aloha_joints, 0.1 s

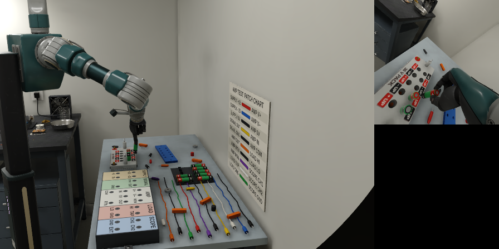R joints 50 58 -87 115 52 -34 3, 415 -93 103, 5 -1 -100, 48 88 2, 5, tips 15 34 124, 15 61 125, 7 45 62, -10 42 56, -22 41 52. Torso joints 893. Base. Camera -447 -1554 627, 61 75 -26, 78 -63 -1
[0.866, 1.018, -1.511, 2.015, 0.900, -0.595, 0.046, 0.05, 0.015, 0.034, 0.124, 0.015, 0.061, 0.125, 0.007, 0.045, 0.062, -0.010, 0.042, 0.056, -0.022, 0.041, 0.052, 0.893, 0.000, 0.000, 0.000]

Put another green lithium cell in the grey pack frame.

[0.780, 0.923, -1.453, 2.068, 0.634, -0.704, 0.234, 0.00, 0.017, 0.047, 0.120, 0.018, 0.048, 0.121, 0.007, 0.045, 0.063, -0.010, 0.042, 0.056, -0.021, 0.041, 0.052, 0.893, 0.000, 0.000, 0.000]
